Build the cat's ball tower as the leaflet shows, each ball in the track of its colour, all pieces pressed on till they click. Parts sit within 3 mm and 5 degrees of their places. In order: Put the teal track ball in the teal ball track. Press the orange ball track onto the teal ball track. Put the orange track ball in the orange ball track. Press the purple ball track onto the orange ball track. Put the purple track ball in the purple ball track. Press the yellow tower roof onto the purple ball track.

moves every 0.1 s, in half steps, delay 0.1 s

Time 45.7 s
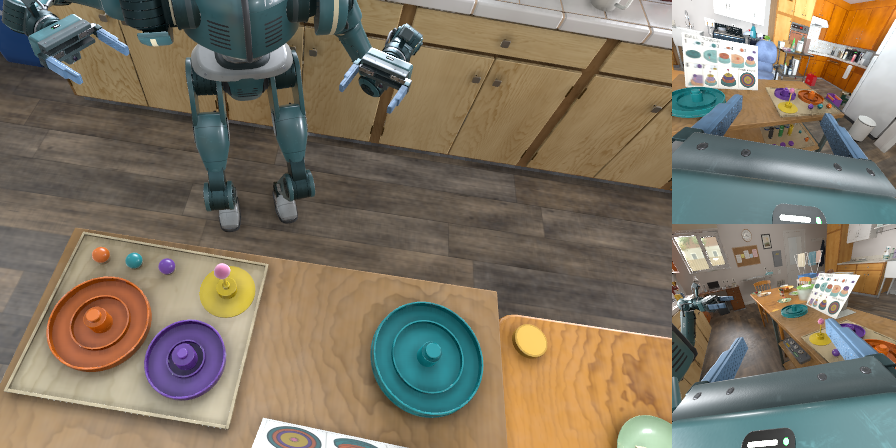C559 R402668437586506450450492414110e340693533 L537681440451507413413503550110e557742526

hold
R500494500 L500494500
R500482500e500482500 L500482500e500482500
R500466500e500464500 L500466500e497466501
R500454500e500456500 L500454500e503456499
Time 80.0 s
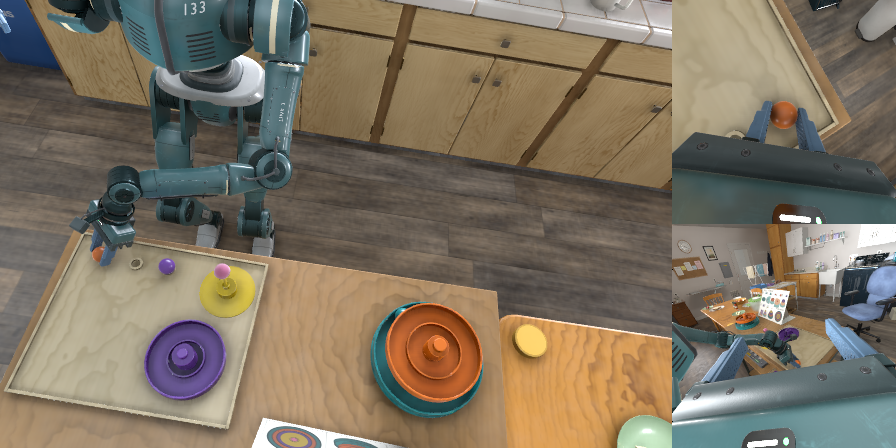C559 R353648426563506423423492437110e329673537 L394744365461585465434500575034e486707409

L552438489500486500500
L569436486500482500500
L579438482500480500500
L587444480500478500500
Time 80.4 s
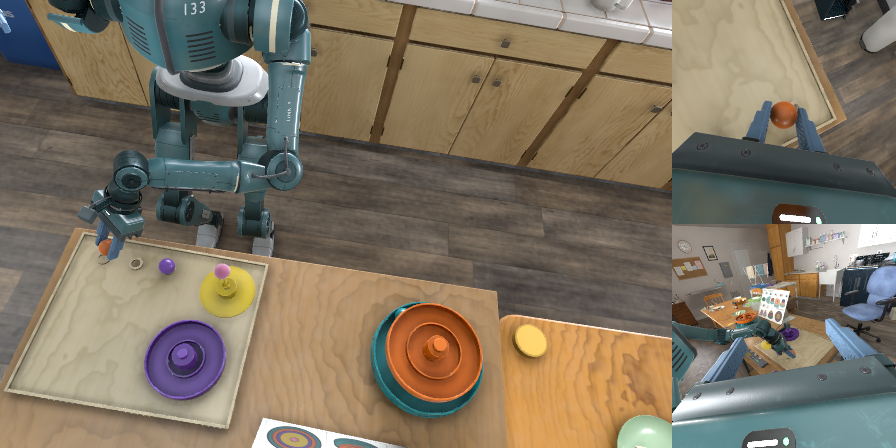C559 R353648426563506423423492437110e329673537 L404731363464585461427500568034e493705406

L592450480501478498500
L594454480501478498500
L596456479500478500500
L598460480500478500500
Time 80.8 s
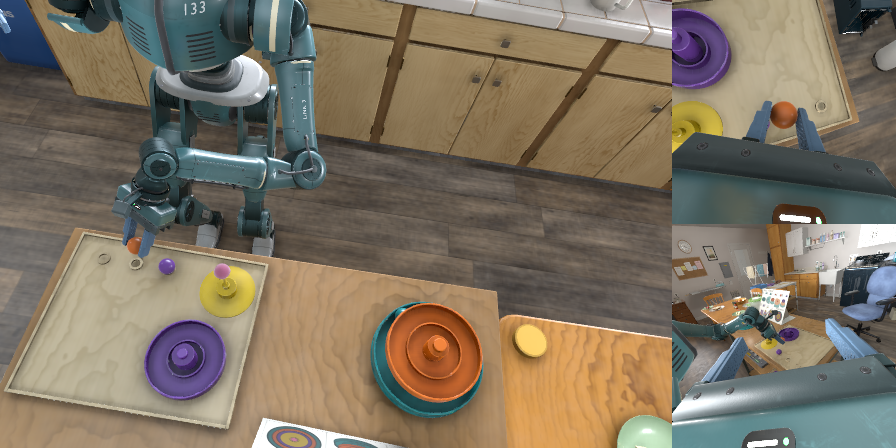C559 R353648426563506423423492437110e329673537 L424719359471585456416500555034e506701405

L598464480501478498500e557488512
L599468479501476498500e555490515
L601472479500476500500
L603474480500478500500
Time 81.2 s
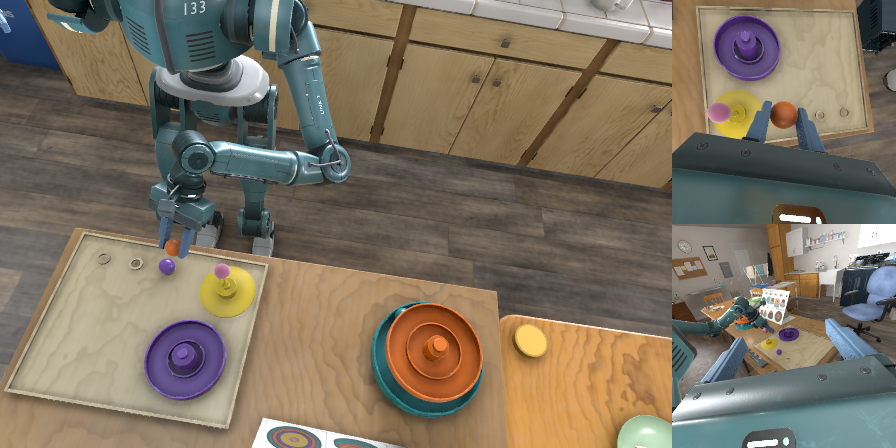C559 R353648426563506423423492437110e329673537 L446710354479585451408500540034e519698407

L603476480500478500500
L601480479501476498500
L603484480501476498500
L605488479500478500500
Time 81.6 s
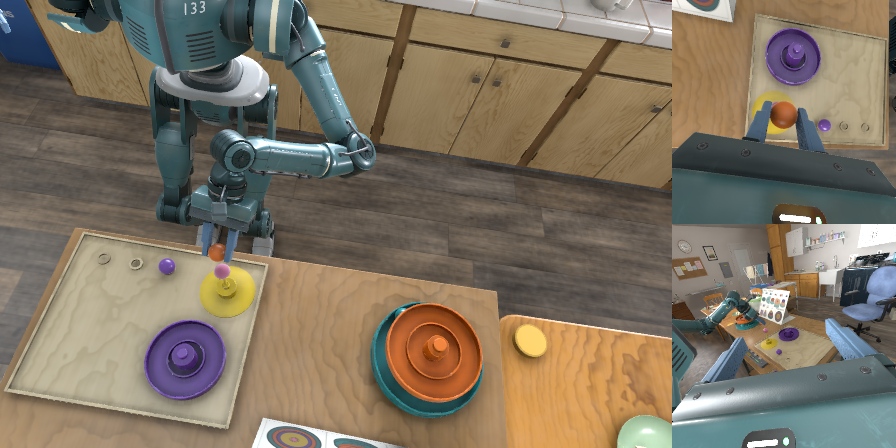C559 R353648426563506423423492437110e329673537 L469705350487585448403500523034e532694412

L605490479498478499500
L603492478499476497500
L604496481501476498500
L604498481500476500500
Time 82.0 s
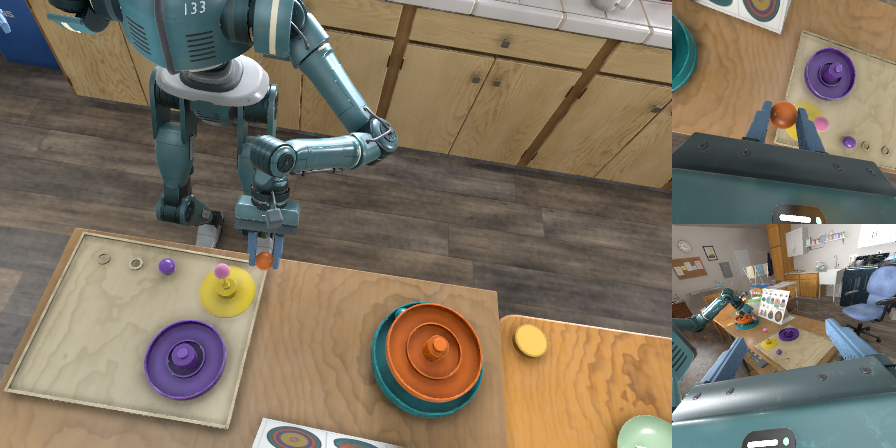C559 R353648426563506423423492437110e330673537 L492702346497584447400500505034e544690419

L604502481500476500500
L605506479500476500500
L605508479498478499500
L604512481498478499500e521490526
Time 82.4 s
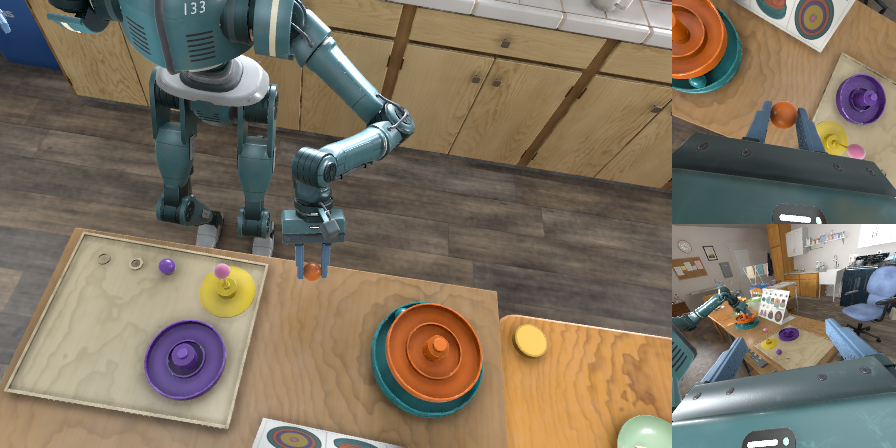C559 R353648426563506423423492437110e329673537 L516703341507585447401500487034e552685427

L603516483500476500500
L602520482500476500500
L602522482501478498500
L601530484501478498500
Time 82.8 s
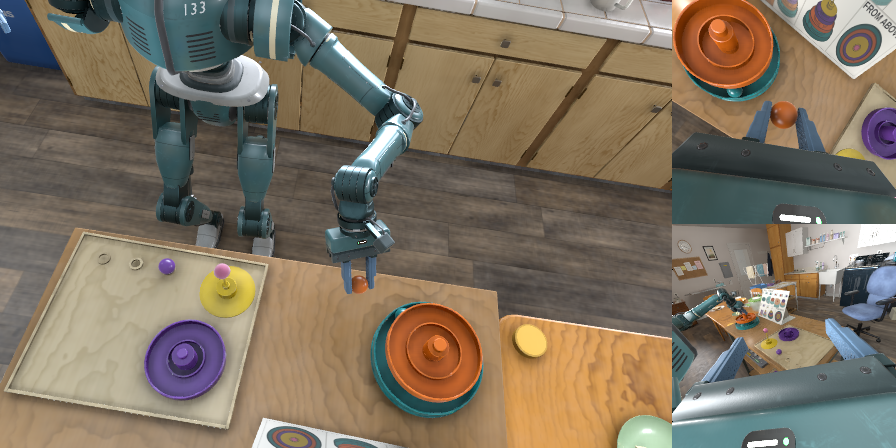C559 R353648426563506423423492437110e329673537 L539706337516584449405499470034e556683432

L597532482498478499500
L590536483498478499500
L579538487498480499500
L556536489498486499500
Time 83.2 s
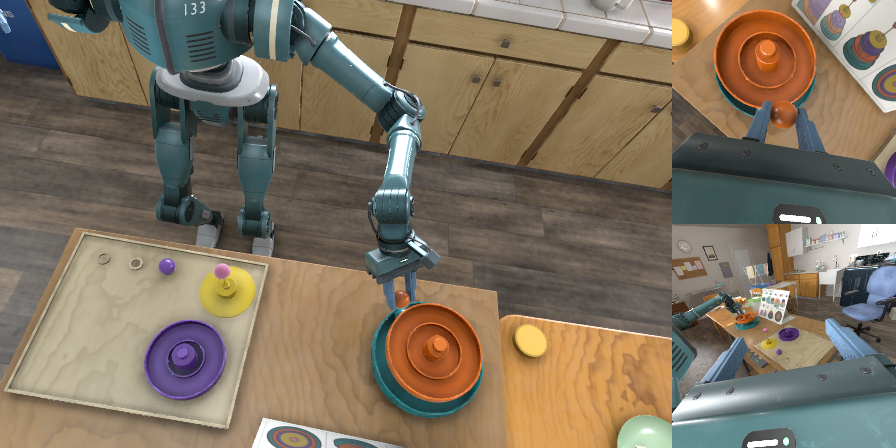C559 R353648426563506423423492437110e329673537 L561713334524584452411500454034e557683433

L535530492500492500500
L517516497500496500500
L504504500
hold
